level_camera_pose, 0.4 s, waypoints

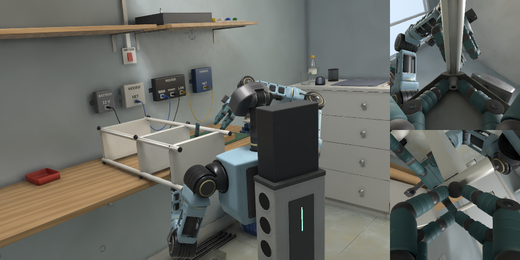R 78 343 1502, -59 65 -48, 29 -38 -88, 11, tips 18 -13 130, 19 14 131, -19 5 128, -19 -6 128. L 53 386 1494, 72 -68 14, -55 -68 -49, 112, tips 19 92 115, 19 -92 115, -19 -14 131, -19 10 131. Base. Camera 1346, -2 23 97, 100 8 0
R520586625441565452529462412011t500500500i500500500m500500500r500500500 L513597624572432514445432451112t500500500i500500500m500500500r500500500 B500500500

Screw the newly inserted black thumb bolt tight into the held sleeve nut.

R521589629442571460441430460000t501514494i500478490m500486493r500514493 Lm500512496r500487494
